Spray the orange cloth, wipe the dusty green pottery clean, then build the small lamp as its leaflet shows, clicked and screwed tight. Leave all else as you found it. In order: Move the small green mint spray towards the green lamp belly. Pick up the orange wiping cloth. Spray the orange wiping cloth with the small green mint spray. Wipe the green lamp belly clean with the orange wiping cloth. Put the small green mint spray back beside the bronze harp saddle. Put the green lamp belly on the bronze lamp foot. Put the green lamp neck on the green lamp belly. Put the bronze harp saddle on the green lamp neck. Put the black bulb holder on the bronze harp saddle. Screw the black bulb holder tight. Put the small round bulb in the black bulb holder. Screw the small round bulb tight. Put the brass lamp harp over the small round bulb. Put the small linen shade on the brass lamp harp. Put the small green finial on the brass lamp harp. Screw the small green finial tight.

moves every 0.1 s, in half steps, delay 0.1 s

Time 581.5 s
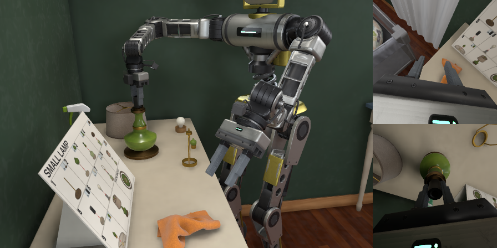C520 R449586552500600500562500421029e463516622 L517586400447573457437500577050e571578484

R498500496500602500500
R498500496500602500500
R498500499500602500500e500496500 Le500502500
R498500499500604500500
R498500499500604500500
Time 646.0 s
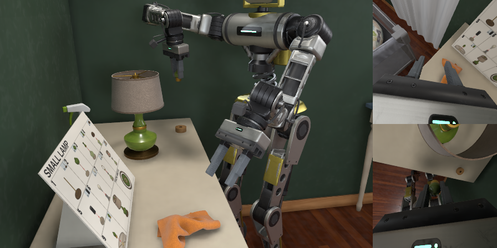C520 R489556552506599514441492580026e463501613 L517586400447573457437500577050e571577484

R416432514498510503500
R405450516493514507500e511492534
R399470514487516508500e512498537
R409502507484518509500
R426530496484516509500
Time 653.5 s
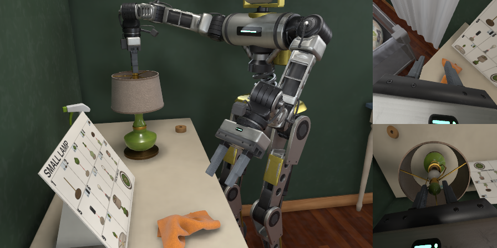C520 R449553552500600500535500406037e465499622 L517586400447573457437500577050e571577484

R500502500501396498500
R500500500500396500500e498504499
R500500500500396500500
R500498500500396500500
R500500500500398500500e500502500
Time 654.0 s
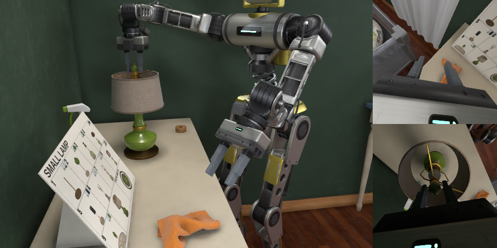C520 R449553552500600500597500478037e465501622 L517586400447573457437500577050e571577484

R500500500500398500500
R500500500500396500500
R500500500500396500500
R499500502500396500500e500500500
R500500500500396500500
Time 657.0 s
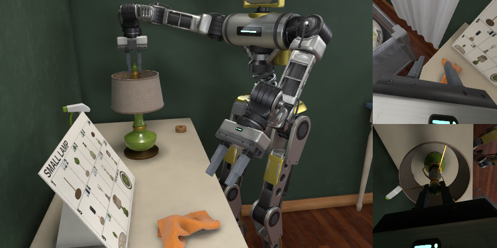C520 R449553552500600500600500500026e465502622 L517586400447573457437500577050e571577484

R499500497500604500500
R499500497500604500500
R499500497499604502500e503490499
R498500499499604502500
R498500499500604500500
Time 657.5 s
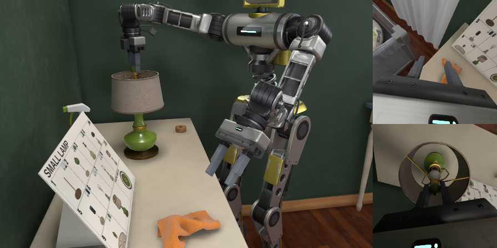C520 R449553552500600500555500416026e465500622 L517586400447573457437500577050e571577484

R498500499500604500500e501492498
R498500499500604500500
R498500499500604500500
R498500499500604500500e503490499
R498500499500604500500
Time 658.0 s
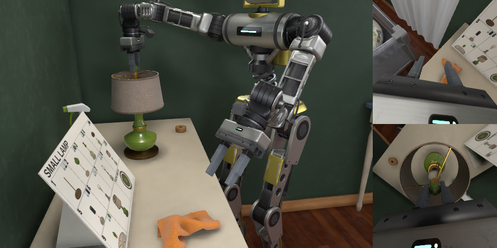C520 R449553552500600500461500408026e465499622 L517586400447573457437500577050e571577484

R498500499502602501500
R498500499502602501500
R498500499500602500500e503490499
R500500500500570500500
hold
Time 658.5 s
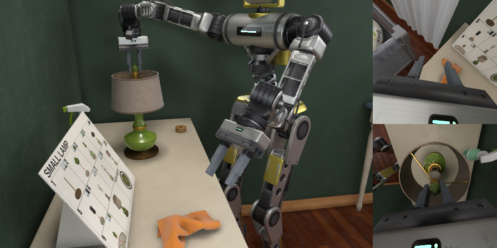C520 R449553552500600500402500481026e466496622 L517586400447573457437500577050e571577484

R500500500500504500500
hold
R500500500500500500510
hold
R500500500500498500500
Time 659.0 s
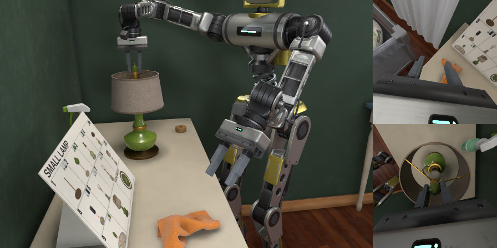C520 R449553552500600500400500493036e466496622 L517586400447573457437500577050e571577484

R500500500500464500500
R500500500500422500500
R500502500500402500500
R500502500500398500500e498504499
R500500500500396500500
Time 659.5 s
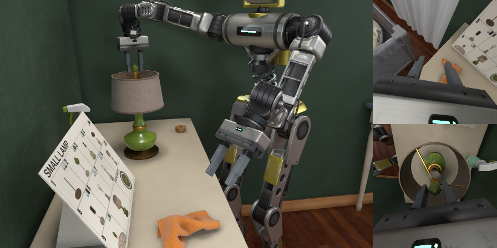C520 R449553552500600500415500447036e466498622 L517586400447573457437500577050e571577484

R500500500500396500500
R499500502500396500500e498506499
R500500500500396500500
R500500500500396500500
R500500500500396500500e498504499
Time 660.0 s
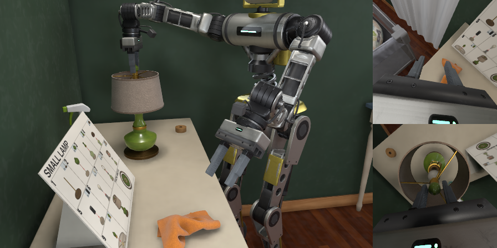C520 R449553552500600500497500400036e465499622 L517586400447573457437500577050e571577484

R500500500500398500500
R500500500500398500500
R500500500500396500500e500502500
R500500500500396500500
R500500500500396500500
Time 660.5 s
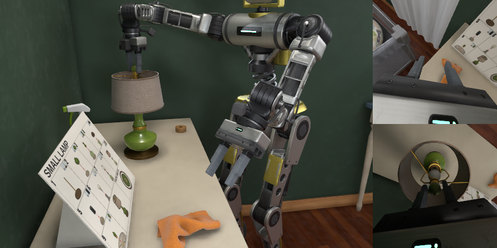C520 R449553552500600500581500442036e465501622 L517586400447573457437500577050e571577484

R499502502500396500500
R500500500500396500500e500500500
R500500500500396500500
R501498498500396500500
R500500500500398500500
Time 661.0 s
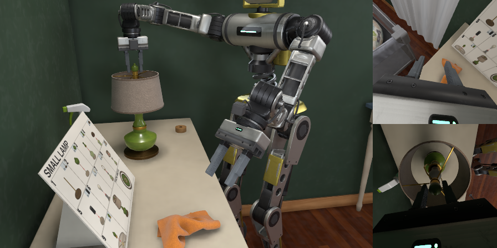C520 R449553552500600500593500536036e465502622 L517586400447573457437500577050e571577484

R500500500499398502500e500500500
R500500500499396502500
R500500500500396500500
R500500500500396500500
R500500500500396500500e500500500
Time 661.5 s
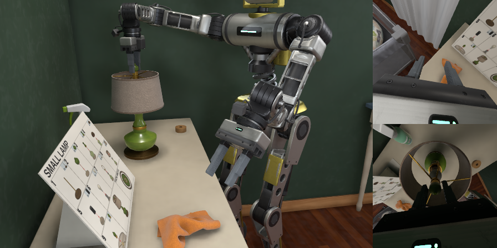C520 R449553552500600500522500597036e464503622 L517586400447573457437500577050e571577484

R500500500500400500500
R500500500500432500500
R500500500500472500500
hold
R500500500500500500486
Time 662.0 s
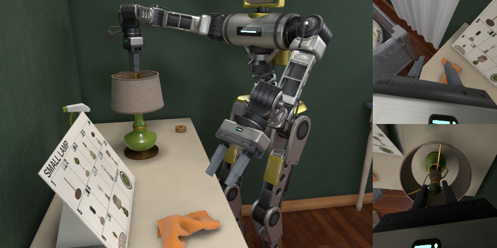C520 R449553552500600500454500589036e464504622 L517586400447573457437500577050e571577484

hold
hold
R500500500500502500493
R500500500500504500500
R500500500500536500500
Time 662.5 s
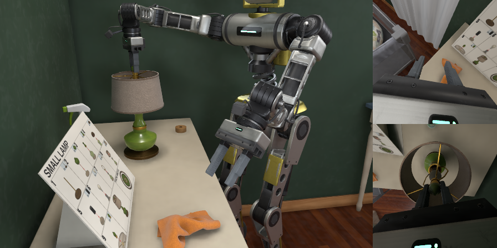C520 R449553552500600500454500589026e464504622 L517586400447573457437500577050e571577484

R500502500500576500500
R500502500500598500500e502494501
R501500498500602500500
R501502498500604500500
R501502498500604500500
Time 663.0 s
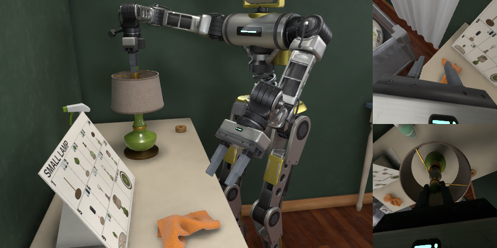C520 R449553552500600500520500598026e464503622 L517586400447573457437500577050e571577484

R501502498500604500500e501492498
R499502497500604500500
R499502497500604500500
R499502497500604500500e501492498
R499502497500602500500
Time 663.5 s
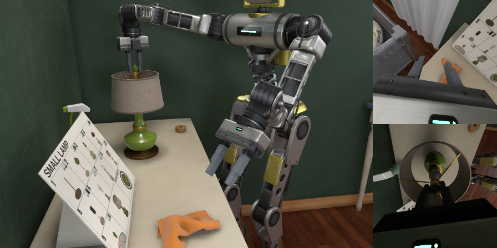C520 R449553552500600500593500538026e464503622 L517586400447573457437500577050e571577484

R499502497500602500500
R499502497500604500500
R499502497500604500500e501494498
R499502497500604500500
R498502499500604500500e503490499
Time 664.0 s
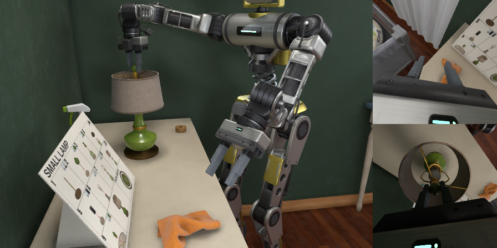C520 R449553552500600500583500444026e465501622 L517586400447573457437500577050e571577484

R498502499500604500500
R498502499499604502500
R498502499499604502500
R498502499500604500500e503490499
R498502499500604500500
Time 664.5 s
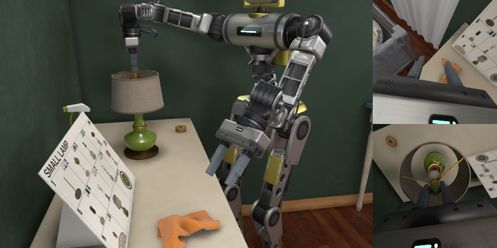C520 R449553552500600500499500400026e465500622 L517586400447573457437500577050e571577484

R498502499500604500500
R498502499500604500500
R498502499500604500500e503488499
R498502499500604500500
R498502499500600500500
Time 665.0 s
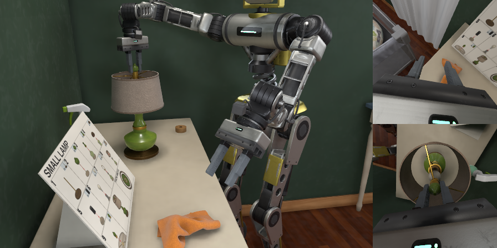C520 R449553552500600500416500445026e466497622 L517586400447573457437500577050e571577483

R500502500500568500500
R500500500500528500500
hold
hold
R500500500500500500510
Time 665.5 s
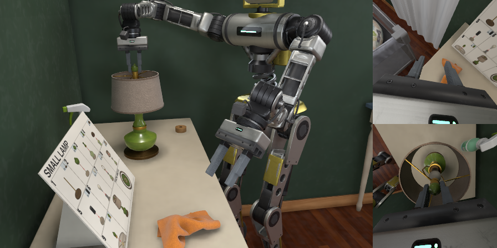C520 R449553552500600500400500493026e466496622 L517586400447573457437500577050e571577484

hold
hold
hold
R500500500500482500500
R500500500500442500500
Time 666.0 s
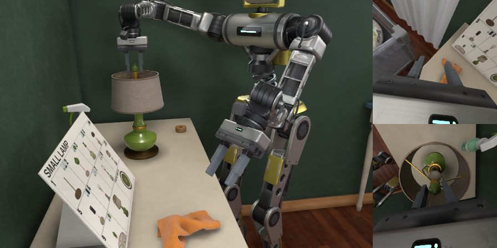C520 R449553552500600500400500493036e466496622 L517586400447573457437500577050e571577484

R500502500500410500500e500500500
R498502499500398500500
R500498500500396500500
R500500500500396500500
R500500500500396500500e499504502
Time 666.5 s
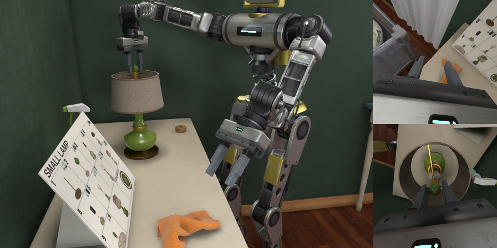C520 R449553552500600500434500425036e466498622 L517586400447573457437500577050e571577484

R500500500500398500500
R500500500500398500500
R500502500500396500500
R500500500500396500500e500502500
R500500500500396500500
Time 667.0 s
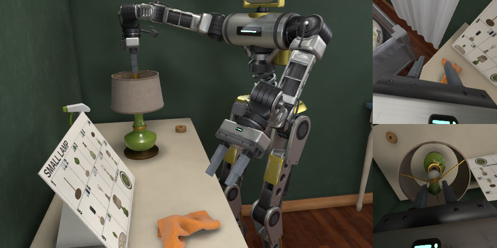C520 R449553552500600500526500403036e465500622 L517586400447573457437500577050e571577484

R500500500500396500500
R499500502500396500500
R500500500500396500500e500502500
R500500500500398500500
R500500500500398500500
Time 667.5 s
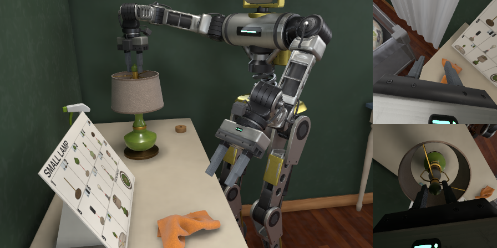C520 R449553552500600500595500468036e465501622 L517586400447573457437500577050e571577484

R500500500500396500500e498504499
R500500500500396500500
R500500500500396500500
R500500500500396500500e500502500
R500500500500396500500
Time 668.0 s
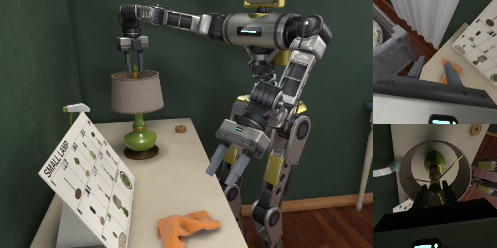C520 R449553552500600500579500561036e464503622 L517586400447573457437500577050e571577484

R500500500499396502500
R500500500499396502500e501500503
R500500500500398500500
R501500498500398500500
R500502500500412500500
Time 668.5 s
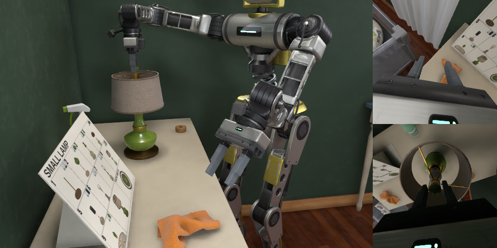C520 R449553552500600500493500600036e464503622 L517586400447573457437500577050e571577484

R500500500500452500500
hold
hold
R500500500500500500477
hold
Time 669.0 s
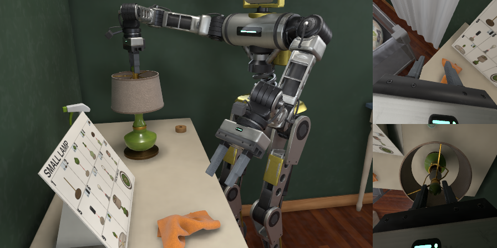C520 R449553552500600500454500589036e464505622 L517586400447573457437500577050e571577484

hold
hold
R500500500500516500500
R500500500500556500500
R500500500500590500500e501492498
